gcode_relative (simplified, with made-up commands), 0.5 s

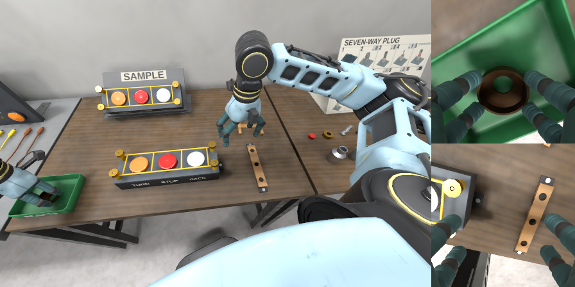R 373 -218 161, 0 0 -100, -4 -100 0, 79, tips 19 -48 131, 19 48 131, -19 48 131, -19 -48 131. L 487 375 33, 0 0 -100, -74 -68 0, 39, tips 19 28 130, 19 -28 131, -19 -28 131, -19 28 131. Base. Camera 121 -30 525, 54 -24 -80, -41 -91 0

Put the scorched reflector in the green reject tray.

T1 G91 G1 X0.0 Y0.0 Z0.0 A0.0 B0.0 C0.0 S80.2
T2 G91 G1 X0.4 Y0.8 Z107.6 A0.0 B0.0 C0.0 S79.2
T2 M100 (thumb) 0.0 20.0 0.0
T2 M100 (index) 0.0 -20.5 0.3
T2 M100 (middle) 0.0 -21.4 0.0
T2 M100 (ring) 0.0 20.2 0.3
